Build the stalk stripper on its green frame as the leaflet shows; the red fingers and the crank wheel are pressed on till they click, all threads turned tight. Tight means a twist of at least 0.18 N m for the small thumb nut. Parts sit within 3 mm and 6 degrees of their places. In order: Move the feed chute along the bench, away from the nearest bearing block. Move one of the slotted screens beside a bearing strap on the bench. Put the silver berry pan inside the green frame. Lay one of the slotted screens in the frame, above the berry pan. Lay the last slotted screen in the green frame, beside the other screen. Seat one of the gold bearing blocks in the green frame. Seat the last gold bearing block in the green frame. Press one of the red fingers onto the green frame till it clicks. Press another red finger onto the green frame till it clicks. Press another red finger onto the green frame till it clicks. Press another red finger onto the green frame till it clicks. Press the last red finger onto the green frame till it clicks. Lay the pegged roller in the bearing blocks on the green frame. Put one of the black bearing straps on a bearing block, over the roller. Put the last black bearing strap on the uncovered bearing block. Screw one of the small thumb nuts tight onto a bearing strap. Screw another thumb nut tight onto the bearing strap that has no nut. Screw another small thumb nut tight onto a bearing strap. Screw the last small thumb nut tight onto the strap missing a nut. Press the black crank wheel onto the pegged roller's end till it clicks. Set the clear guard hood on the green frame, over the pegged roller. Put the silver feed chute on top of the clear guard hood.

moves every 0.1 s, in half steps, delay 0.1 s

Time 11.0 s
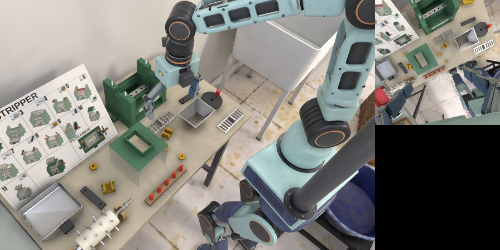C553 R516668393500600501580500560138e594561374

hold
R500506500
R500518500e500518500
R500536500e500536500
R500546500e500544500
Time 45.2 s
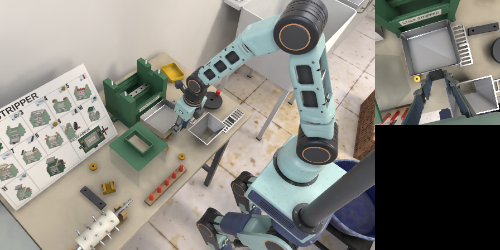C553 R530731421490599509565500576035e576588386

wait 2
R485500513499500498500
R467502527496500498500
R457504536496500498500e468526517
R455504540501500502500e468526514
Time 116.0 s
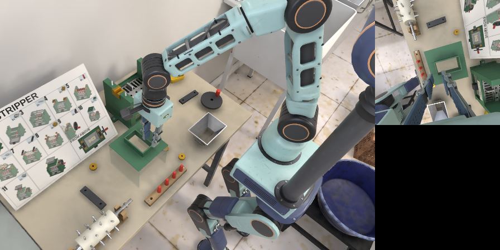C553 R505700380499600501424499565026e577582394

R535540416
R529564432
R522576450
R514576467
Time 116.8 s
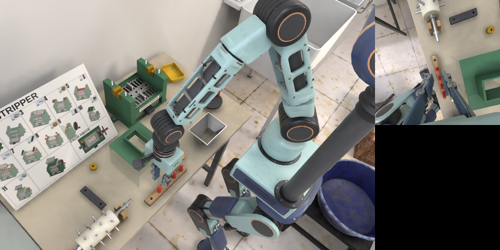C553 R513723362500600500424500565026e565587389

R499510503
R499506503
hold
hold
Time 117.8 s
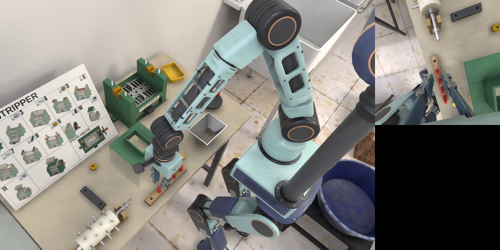C553 R513731362500600501424500565026e558592387

R500538500
R500526500
R500514500
R500508500
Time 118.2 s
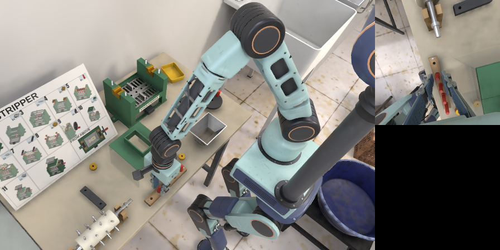C553 R513738362500600501424500565026e554595386

R500506500
hold
R500502500
R500502500500500500474
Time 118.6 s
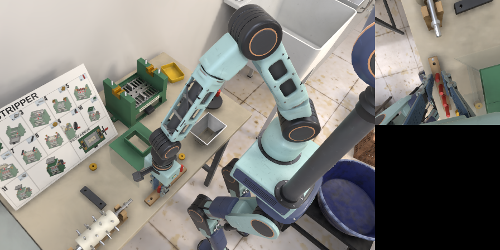C553 R513739362500600501424500565026e553595386

hold
hold
hold
hold
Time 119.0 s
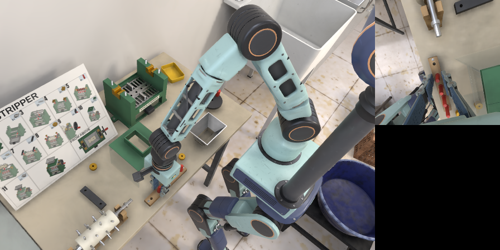C553 R513739362500600501424500565026e553595386

hold
hold
hold
hold
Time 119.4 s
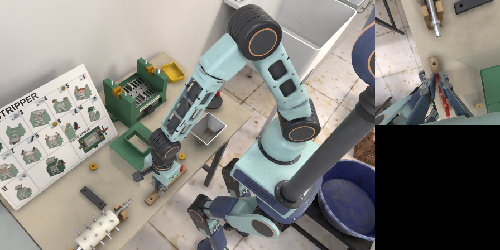C553 R513739362500600501424500565011e553595386

hold
R501472502
R499444503
R498418508
R497404514
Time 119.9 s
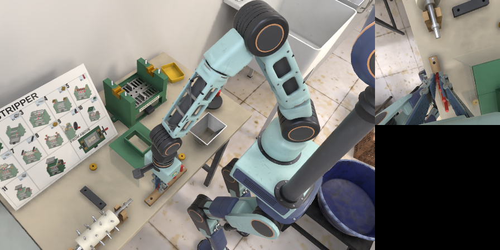C553 R513731362500600501424499565011e561590388

R496396522
R495398532499500498500
R491408547
R488418561
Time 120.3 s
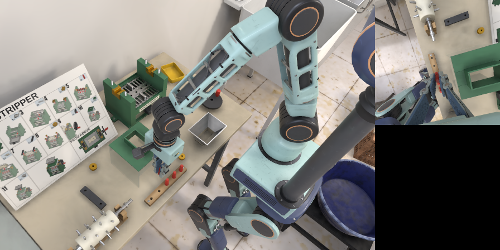C553 R512712367499600501424499565011e573583391

R484430573
R483440586
R481464594
R480482603
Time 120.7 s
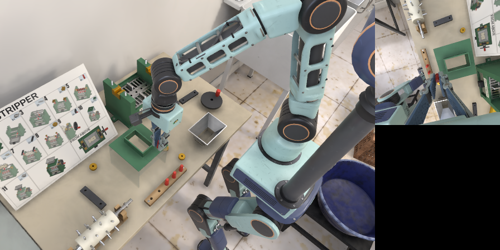C553 R509696382500600500424500565011e583580394

R479496605
R481500604
R481500604
R480500603501500502500
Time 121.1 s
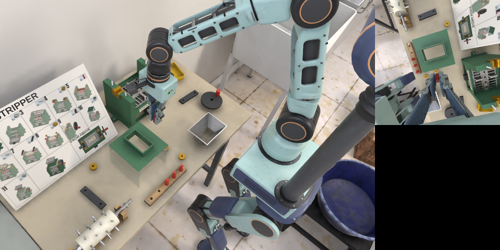C553 R505694405501600500424501565011e581581400

R481500604
R479500605
R481500604
R480502603
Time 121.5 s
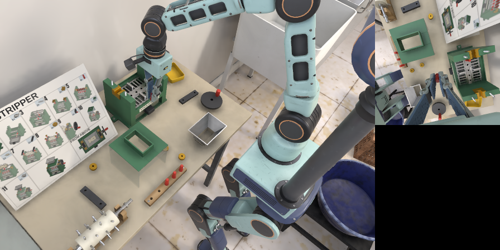C553 R501693428501600500424501565011e576584408

R481502604
R479502605
R481510604
R482524599
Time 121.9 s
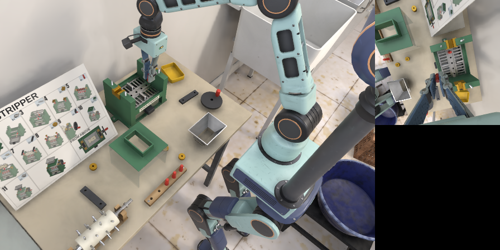C553 R496694453501600500424501565011e569593422

R484552580
R488574558
R494578531
R498570511
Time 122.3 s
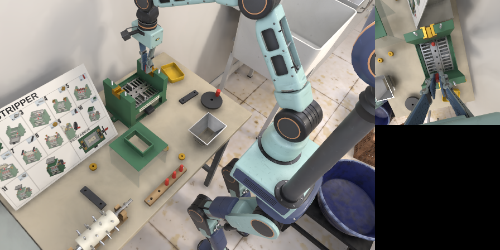C553 R493706470501600500424501565011e562602431

R500550500
R501534497
R499520498
R499512498
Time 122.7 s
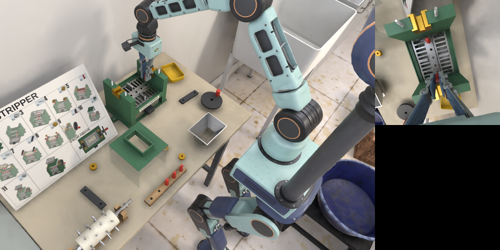C553 R493716470501600501424500565011e560605433

R500506500
R500504500
hold
hold
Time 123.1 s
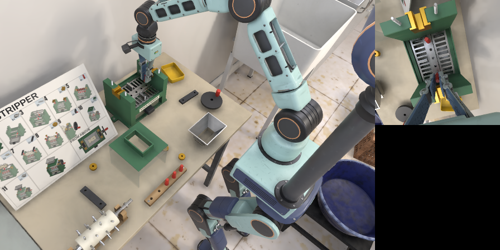C553 R493718470501600501424500565011e560605433

hold
R500502500
R503506501
R504510502
R504512502
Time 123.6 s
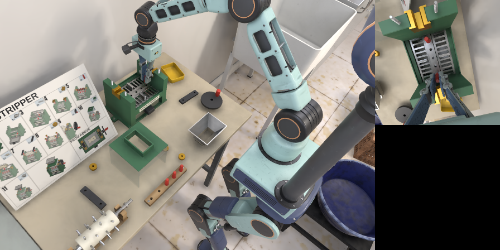C553 R493719470501600501424500565011e560606434

R501512502
R500510500
R498510501
R500512500
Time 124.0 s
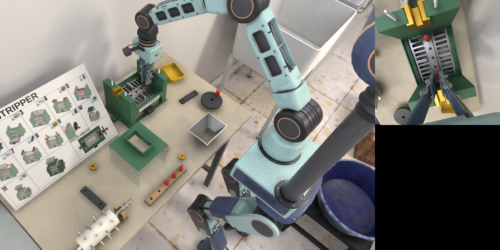C553 R494721470501600500424500565011e560606434

R500512500
R500512500
R500512500
R500510500
